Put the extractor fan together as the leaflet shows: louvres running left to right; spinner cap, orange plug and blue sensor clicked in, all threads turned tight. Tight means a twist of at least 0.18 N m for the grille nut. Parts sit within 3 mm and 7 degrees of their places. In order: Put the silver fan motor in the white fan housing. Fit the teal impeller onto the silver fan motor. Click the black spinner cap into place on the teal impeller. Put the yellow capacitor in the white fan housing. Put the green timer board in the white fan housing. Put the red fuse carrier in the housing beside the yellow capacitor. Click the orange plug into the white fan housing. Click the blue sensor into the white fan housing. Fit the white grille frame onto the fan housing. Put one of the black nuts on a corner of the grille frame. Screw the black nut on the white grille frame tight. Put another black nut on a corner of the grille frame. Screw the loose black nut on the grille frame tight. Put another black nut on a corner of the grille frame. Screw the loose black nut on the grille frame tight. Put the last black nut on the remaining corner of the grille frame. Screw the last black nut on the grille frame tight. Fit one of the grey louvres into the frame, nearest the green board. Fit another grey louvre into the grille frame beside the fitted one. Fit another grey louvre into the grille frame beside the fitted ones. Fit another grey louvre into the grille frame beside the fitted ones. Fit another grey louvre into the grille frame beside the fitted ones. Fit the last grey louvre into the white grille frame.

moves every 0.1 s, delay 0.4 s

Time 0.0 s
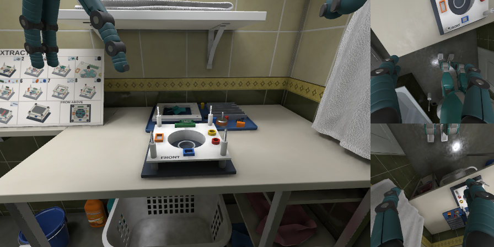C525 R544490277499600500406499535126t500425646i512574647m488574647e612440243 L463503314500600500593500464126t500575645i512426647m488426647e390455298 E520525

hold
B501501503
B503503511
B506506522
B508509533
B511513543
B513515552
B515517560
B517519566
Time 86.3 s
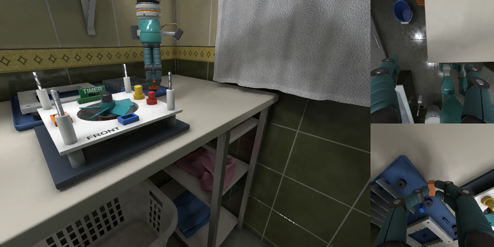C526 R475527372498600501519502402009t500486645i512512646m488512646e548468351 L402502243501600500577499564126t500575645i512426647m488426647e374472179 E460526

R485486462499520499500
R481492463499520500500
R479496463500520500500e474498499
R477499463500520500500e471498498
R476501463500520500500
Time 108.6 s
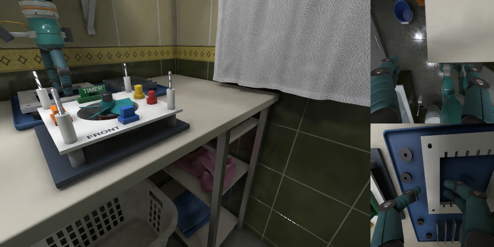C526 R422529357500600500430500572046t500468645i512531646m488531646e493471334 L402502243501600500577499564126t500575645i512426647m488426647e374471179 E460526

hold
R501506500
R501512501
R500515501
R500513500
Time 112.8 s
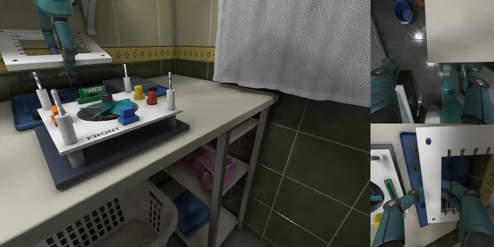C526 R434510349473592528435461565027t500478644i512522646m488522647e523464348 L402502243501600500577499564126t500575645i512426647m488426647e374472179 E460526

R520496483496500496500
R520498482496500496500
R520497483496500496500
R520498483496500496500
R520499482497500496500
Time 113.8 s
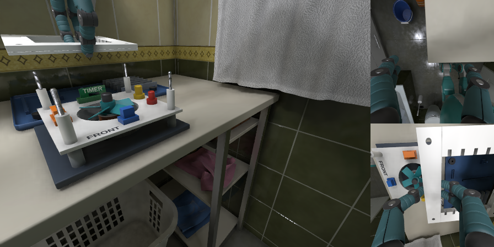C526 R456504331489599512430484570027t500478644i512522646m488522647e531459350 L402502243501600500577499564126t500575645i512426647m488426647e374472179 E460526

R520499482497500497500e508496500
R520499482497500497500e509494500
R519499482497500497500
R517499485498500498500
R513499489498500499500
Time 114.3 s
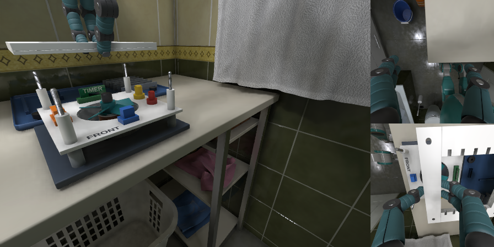C526 R467504321495600505429493570027t500478644i512522646m488522647e536458350 L402502243501600500577499564126t500575645i512426647m488426647e374472179 E460526

R507501494
R502504498
R500504499
R500502500
Rt500525490i500477490
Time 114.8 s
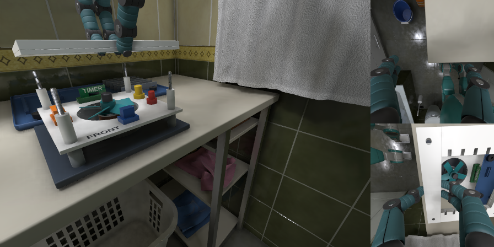C526 R477504312499600500429499570027t500478644i512522646m488522647e541456350 L402502243501600500577499564126t500575645i512426647m488426647e374472179 E460526

R500500500
R500500500
hold
hold
R500507499504500503500
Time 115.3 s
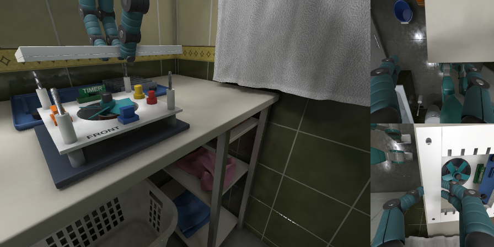C526 R477505312500600500429500570027t500478644i512522646m488522647e541457350 L402502243501600500577499564126t500575645i512426647m488426647e374472179 E460526

R501514498507500505500
R501515498505500504500
R500512500
R500512500
R500511500
R501507500
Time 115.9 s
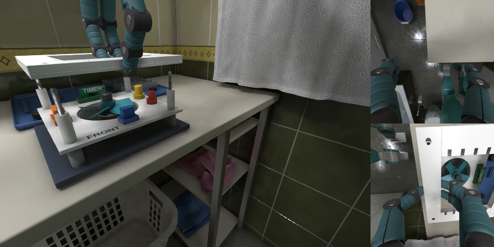C526 R478509311496600506429493570027t500478644i512521646m488522647e541458351 L402502243501600500577499564126t500575645i512426647m488426647e374472179 E460526

R500502500
R500500500
hold
hold
R500506500
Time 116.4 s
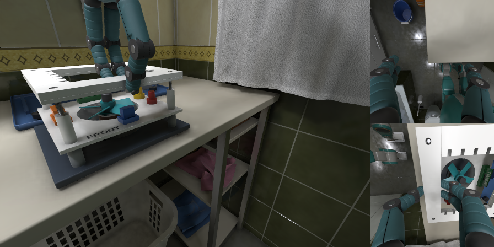C526 R478515311495600506429492570027t500478644i512521646m488522647e542462351 L402502243501600500577499564126t500575645i512426647m488426647e374471179 E460526

R500512500
R500512500
R500509500t500519493i500483493m500481493
Rt500506498i500494498m500493498
Rt500499500i500501500m500501500
Rt500498500i500502500m500502500
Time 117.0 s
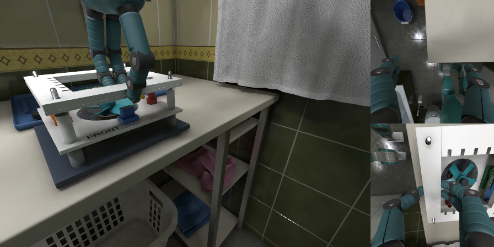C526 R477518311495600506429492570027t500478644i512521646m488522647e542463351 L402502243501600500577499564126t500575645i512426647m488426647e374472179 E460526

Rt500497500i500503500m500503500
Rt500497500i500503500m500503500
hold
Ri500502500m500503500
R500498500t500499501i500502500
R500490500t500499501
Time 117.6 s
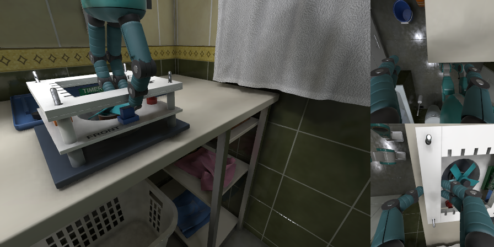C526 R477520311495600506429492570032t500475644i512524646m488524647e542465351 L402502243501600500577499564126t500575645i512426647m488426647e374472179 E460526

R498481501t500502501i500496500m500496500
R489480508501494499500t500503499i500497499m500496499
R479485516502488499500t500512497i500491498m500490498
R473491521503485499500t500502500i500499500m500498500
R470495523504484499500t500509498i500494499m500493498e483497499
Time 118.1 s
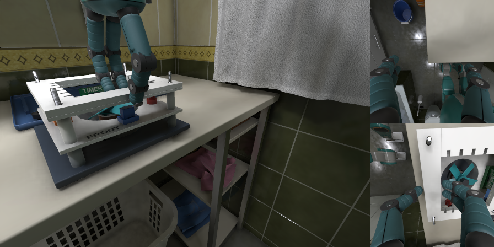C526 R477517311495600506429492570039t500472645i512527646m488528647e542464351 L402502243501600500577499564126t500575645i512426647m488426647e374471179 E460526

R469497524504483500500t500496502i500502502m500502501
R469497524504482500500i500502501
R470498523505483499500
R469498523506483499500
R469499523506483500500m500501500
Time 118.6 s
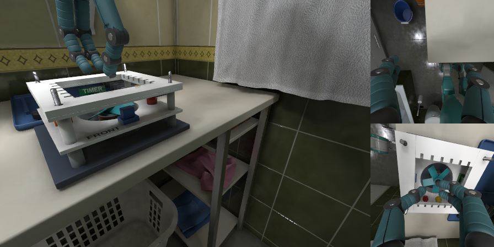C526 R464511321494599510414490551022t500481644i512520645m488519645e535461350 L402502243501600500577499564126t500575645i512426647m488426647e374472179 E460526

R470501523506483500500
R471504522507482500500
R473508519508482500500
R476517516507482499500e486504496
R479524514505482498500
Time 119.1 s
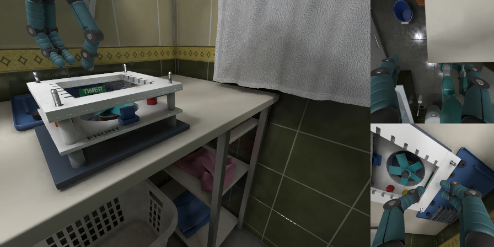C526 R447510334492598517403488520030t500476646i512523647m488523647e524462349 L402502243501600500577499564126t500575645i512426647m488426647e374472179 E460526

R483529510502483497500
R487531507498483495500
R491525503493485493500
R495518501490487492500
R497510499488489492500
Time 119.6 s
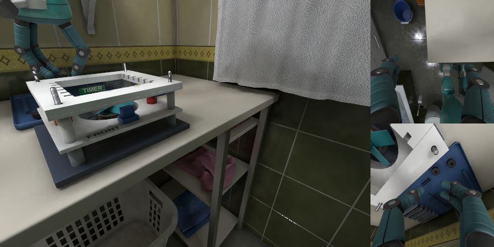C526 R434518343488596523402491485030t500476646i512523647m488523646e515464346 L402502243501600500577499564126t500575645i512426647m488426647e374472179 E460526

R498505499487490492500
R498502499488491494500
R499501499491494496500
R500502499495497497500
R499503499
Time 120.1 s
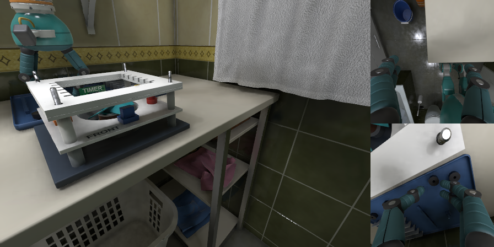C526 R430529344497600505408500461030t500476646i512523647m488523646e508470343 L402502243501600500577499564126t500575645i512426647m488426647e374471179 E460526

R500503500
hold
R500501501
R500501501
R500501500
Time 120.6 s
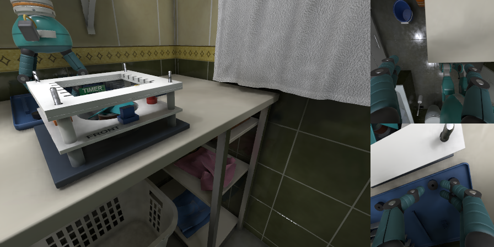C526 R430530343504600494411500454030t500476646i512523647m488523646e503472340 L402502243501600500577499564126t500575645i512426647m488426647e374471179 E460526

hold
hold
R500506500
R500513500
R500515500
R500513500t500505500i500496500m500496500
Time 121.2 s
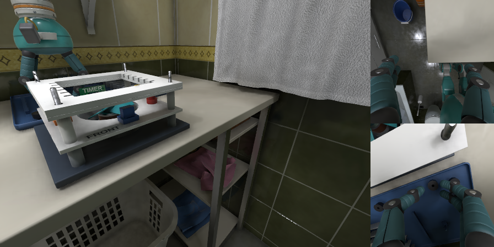C526 R430531343503600494411500454030t500476646i512523647m488523646e503472340 L402502243501600500577499564126t500575645i512426647m488426647e374471179 E460526

R500508500t500506500i500495500m500495500
Rt500506500i500495500
Rt500506500i500495500m500495500
Rt500506500i500495500m500495500
Rt500501500i500495500
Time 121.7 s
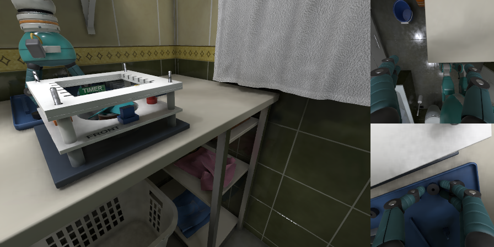C526 R430537343504600494411500454026t500478646i512522647m488521646e503475340 L402502243501600500577499564126t500575645i512426647m488426647e374471179 E460526

Rt500505498i500497499m500497499
Rt500510495i500494497m500494497
R501500500t500515493i500491496m500491496
R500496500t500513494
R499491499500499501500t500512495i500490496e501492501
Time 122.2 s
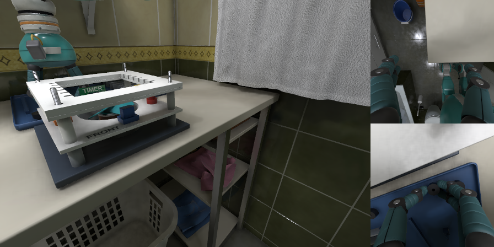C526 R430537343503600494411500454018t500482646i512517647m488517647e503475340 L402502243501600500577499564126t500575645i512426647m488426647e374471179 E460526

R497487494501491502500m500490497
R495485487503481504500
R491487479504471505500
R487490474505463505500
R487492471505459503500
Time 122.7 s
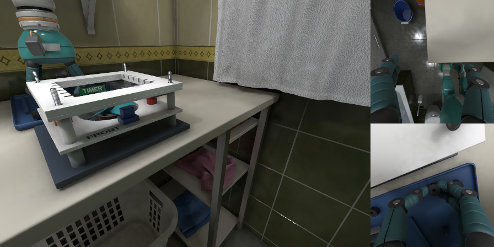C526 R430534343503600494412500452015t500485645i512517646m488517646e503474340 L402502243501600500577499564126t500575645i512426647m488426647e374471179 E460526

R491492470505459502500e491492496
R496490471504459500500e494490497
R501487472503459498500e497490498
R506484474502459498500e498490499
R511482476502459497500e502489501
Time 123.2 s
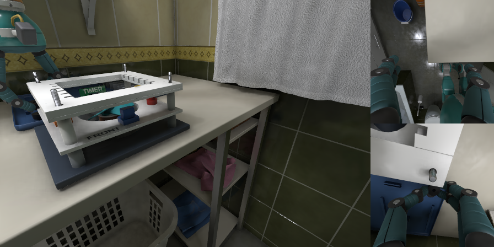C526 R425529330496600502457500410015t500485645i512517646m488517646e502471340 L402502243501600500577499564126t500575645i512426647m488426647e374472179 E460526

R517481477501459497500e505488503
R522481478501458496500
R526481479501458496500
R529483480501459497500
R531485482501459497500
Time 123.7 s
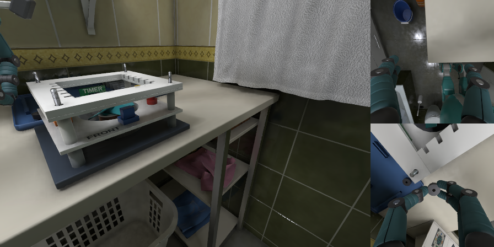C526 R428520316496600505533506406015t500485645i512517646m488517646e500465339 L402502243501600500577499564126t500575645i512426647m488426647e374472179 E460526

R533486484501459497500
R534487484501459497500e517492507
R535489485501459497500e517491506
R533490486501461496500
R529491488501466497500
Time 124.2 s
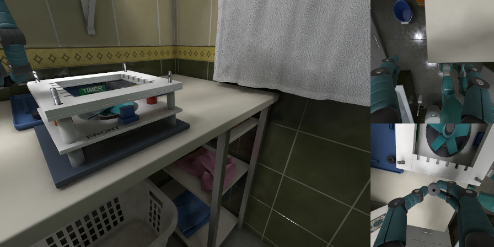C526 R443511305497600506590505458015t500485645i512517646m488517646e507460342 L402502243501600500577499564126t500575645i512426647m488426647e374471179 E460526

R521494491501475498500
R514497495501484498500
R507500497500492499500
R502503499
R500504500
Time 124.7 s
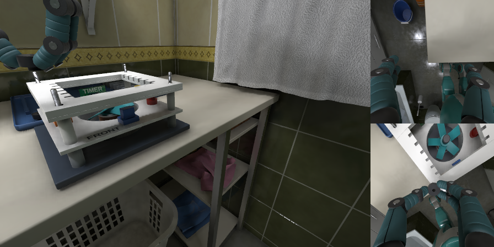C526 R461505298497600507597502526015t500485645i512517646m488517646e515457346 L402502243501600500577499564126t500575645i512426647m488426647e374472179 E460526

R499503500500500499500
R500502500
R500501500
hold
hold
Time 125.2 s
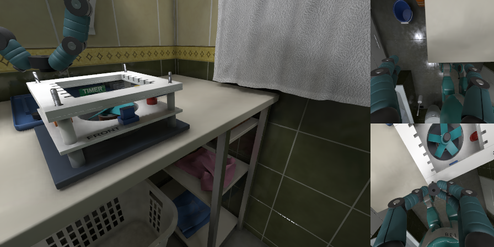C526 R463506297497600507593500536015t500485645i512517646m488517646e517457346 L402502243501600500577499564126t500575645i512426647m488426647e374472179 E460526

R499505500500500499500
R498509500500500498500
R499509500
R500507500
R500507500
R500507500
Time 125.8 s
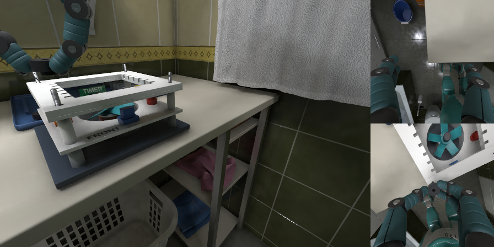C526 R463507297498600507593499536015t500485645i512517646m488517646e516458346 L402502243501600500577499564126t500575645i512426647m488426647e374472179 E460526

hold
R500501500
Rt500511496m500490496
R500500500
R500501500
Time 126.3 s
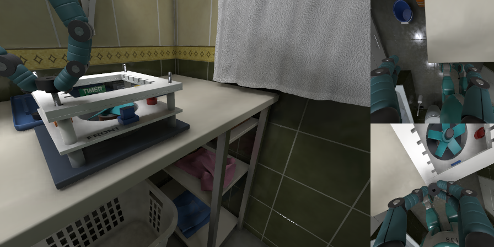C526 R463512297500600507593498536015t500485645i512517646m488517646e516461346 L402502243501600500577499564126t500575645i512426647m488426647e374472179 E460526

R500505500
R500508500500502500500
R500506500500512500500
R499502501500524500500e498497499
R499501501500539500500
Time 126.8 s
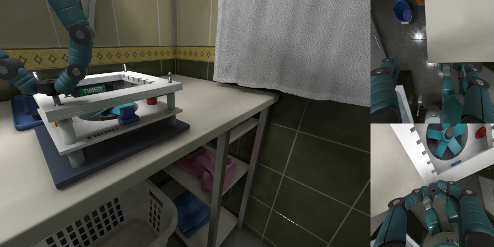C526 R463512297500600507593498536015t500484645i512516646m488516646e516461346 L402502243501600500577499564126t500575645i512426647m488426647e374472179 E460526

R499501502500551501500
R500501502500556501500
R500501502500558500500e503495501
R500501502500558500500
R500501502500557500500
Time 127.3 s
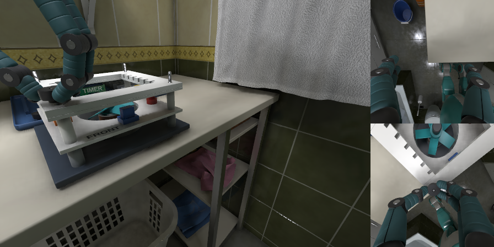C526 R463514297502600506600498503015t500485645i512516646m488516646e515461346 L402502243501600500577499564126t500575645i512426647m488426647e374472179 E460526

R501501501500556500500
R501501501500557500500e507494502
R501501501500556500500
R501501500500557500500
R501501500500557500500
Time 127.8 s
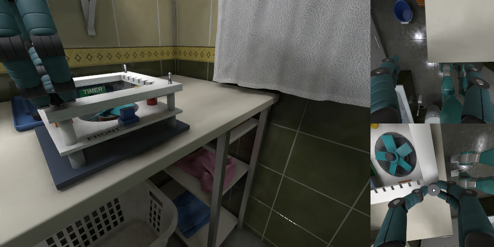C526 R463514298506600501551498414015t500485645i512516646m488516646e516460346 L402503243501600500577499564126t500575645i512426647m488426647e374472179 E460526

R501501500500556500500
R501501500500556500500e508493501
R501501499501557501500
R501501499501557501500
R500501499500557500500
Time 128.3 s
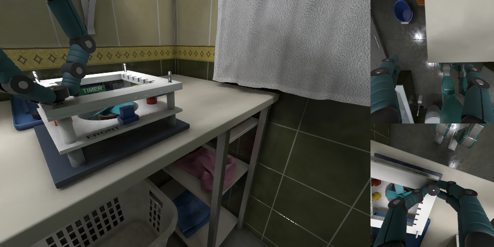C526 R464514298504600495449498414015t500484645i512516646m488516646e520458347 L402502243501600500577499564126t500575645i512426647m488426647e374471179 E460526

R500501499500557500500e503493500
R500501499500557501500
R499501499500557501500
R499501499500556500500e496493497
R499501499500556500500
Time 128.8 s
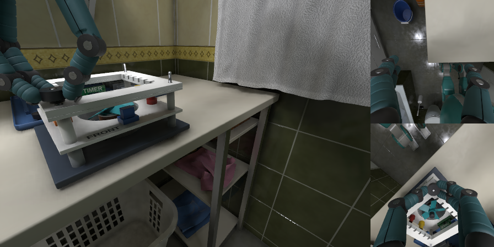C526 R464514297498600494400498502015t500484645i512516646m488516646e524455348 L402502243501600500577499564126t500575645i512426647m488426647e374472179 E460526

R498501499500557500500
R498501500501557500500
R498501500501555500500t500509497i500493498m500493498e493491497
R498501500500544501500t500503499i500498499m500498499
R499501501500532500500t500499500i500501500m500501500
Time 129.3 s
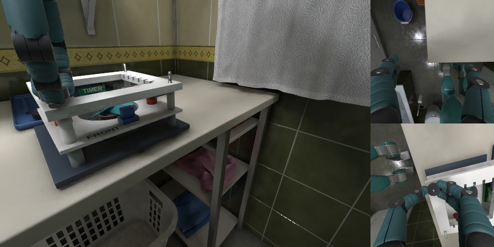C526 R464514296494600499453498588015t500484645i512516646m488516646e523451347 L402502243501600500577499564126t500575645i512426647m488426647e374472179 E460526

R499501501500518500500t500498500i500502500m500502500
Rt500497500i500503500m500503500
R500500500t500496500i500504500m500504500
hold
Rt500497500
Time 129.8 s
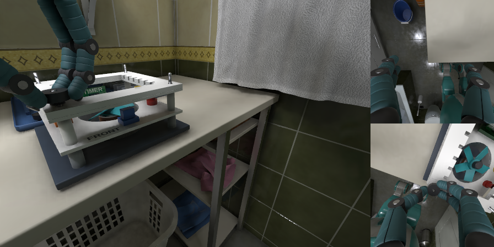C526 R463515296495600504538498593017t500483645i512517646m488517646e520448346 L402503243501600500577499564126t500575645i512426647m488426647e374472179 E460526

R500500500500498500500t500498500
R500500500501488499500t500498500i500501501m500501501
R500500499501475499500
R500500499501459498500
R501500500502447497500e502502502
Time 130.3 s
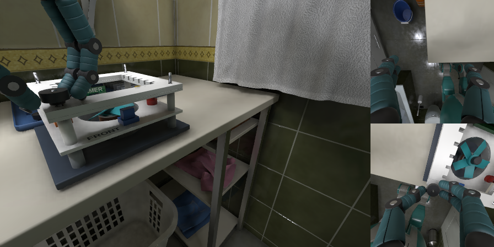C526 R463515297495600504543498590026t500478646i512521646m488521646e520448345 L402503243501600500577499564126t500575645i512426647m488426647e374472179 E460526

R502500501502441497500
R501500501502440497500
R501500501501441497500
R500500501501441497500e501503501
R501500501501441497500
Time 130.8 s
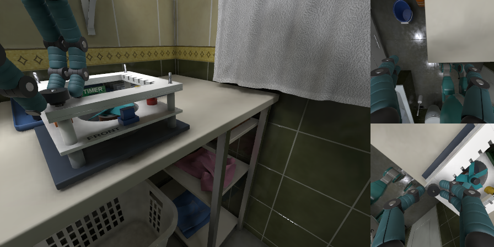C526 R463515296496600504487495599029t500476646i512522647m488523647e520449346 L402503243501600500577499564126t500575645i512426647m488426647e374472179 E460526

R500500501501441497500
R500501501501440497500
R500500501501440498500e499502500
R499500501501441498500
R499500501501441498500
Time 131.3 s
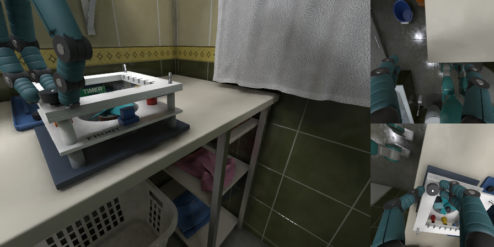C526 R464515297497600503405496532029t500476646i512522647m488523647e521452346 L402502243501600500577499564126t500575645i512426647m488426647e374472179 E460526

R499500501500440498500
R499500500500440498500e500504501
R499500500500441498500
R499500500500441498500
R500501500500440499500e500502500
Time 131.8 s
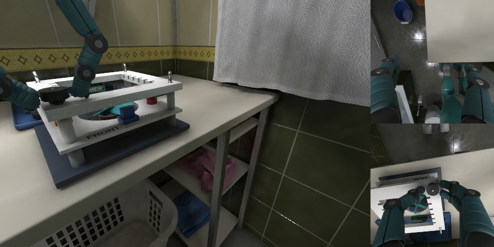C526 R464514297498600502430500429029t500476646i512522647m488523647e520454347 L402502243501600500577499564126t500575645i512426647m488426647e374472179 E460526

R499500500500440499500
R499500500500441499500
R499501499500441499500
R499500499500440499500
R500500499500440499500t500504500i500495500m500495500e497503499
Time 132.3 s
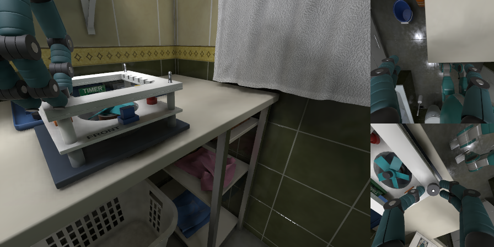C526 R463515298499600501533501406029t500476646i512522647m488523647e520457347 L402502243501600500577499564126t500575645i512426647m488426647e374471179 E460526

R500500499499441499500t500505500
R500500499499443500500t500505500i500494500m500494500
R500500500500452500500t500505500i500494500m500494500
R500500500500468500500t500505500i500500499m500499500
R500500500500494500500t500501499i500498499m500498499e499497499
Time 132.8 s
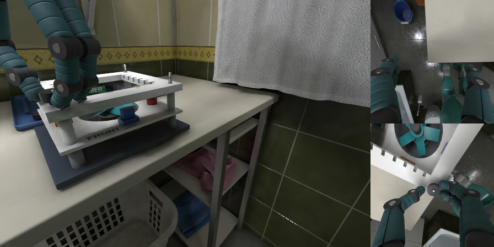C526 R463515297500600500599500488027t500477646i512521647m488522647e519460347 L402503243501600500577499564126t500575645i512426647m488426647e374472179 E460526

R500500500500519500500t500505498i500495498m500495498
R500500501500540500500t500510496i500490497m500490497
R500500501500554500500t500509497i500492498m500491497
R500500501501559500500e501494500
R500500501501560500500t500510496i500493498
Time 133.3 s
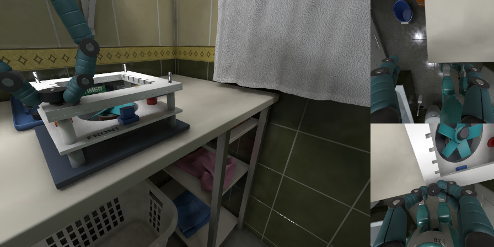C526 R463515297500600500585500552018t500483646i512517647m488517647e519461347 L402502243501600500577499564126t500575645i512426647m488426647e374472179 E460526

R500500501500559501500t500511496i500491497m500490497
R500500501500559501500t500513495m500489496e501494499
R500500501500559500500t500512495
R500499501500560500500i500490496
R500499500500560500500e502493500
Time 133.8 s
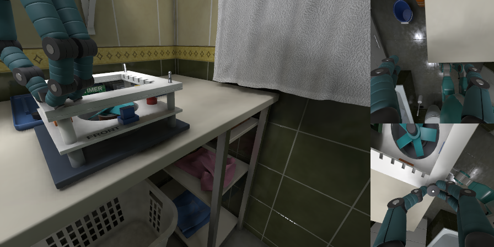C526 R463515297500600500592500461016t500483645i512515647m488516647e519459347 L402502243501600500577499564126t500575645i512426647m488426647e374471179 E460526

R500500500501560500500
R500500500501560500500
R500499500501559501500
R500499500500560501500e501493499
R500500500500560500500
